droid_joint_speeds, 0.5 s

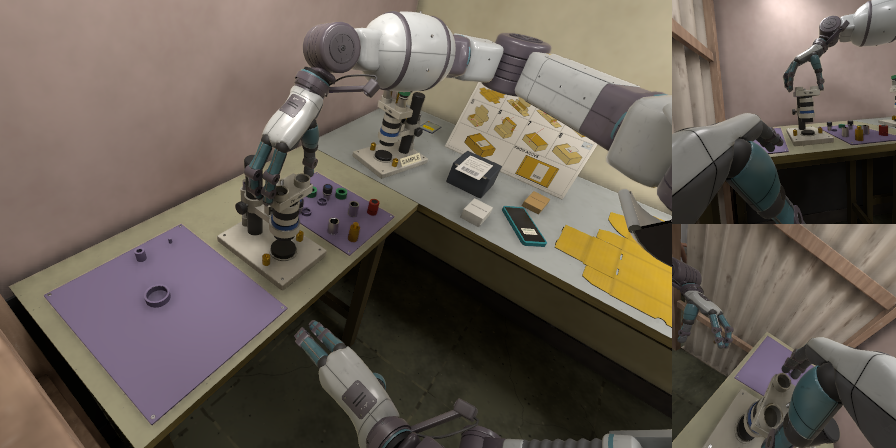R joints 110 59 -80 108 105 -60 -31, 679 -172 209, 1 2 -100, 25 97 2, 105, tips 22 -6 153, 34 120 155, 9 119 155. L joints 1 12 -12 141 28 -42 9, 458 18 31, 32 -60 -73, -89 9 -46, 119, tips 21 14 152, 30 -130 154, 6 -130 154. Torso joints 419. Base. Camera 402 366 636, 22 -72 -65, -91 -39 13

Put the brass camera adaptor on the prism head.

[0.06, -0.01, 0.05, -0.01, 0.05, -0.08, 0.01, 0.12, -0.001, 0.006, 0.000, 0.000, 0.000, 0.000, 0.000, -0.004, 0.000, 0.00, 0.00, 0.00, 0.00, 0.00, 0.00, 0.00, 0.00, 0.000, 0.000, 0.000, 0.000, 0.000, 0.000, 0.000, 0.000, 0.000, 0.000, 0.000, 0.000, 0.000]
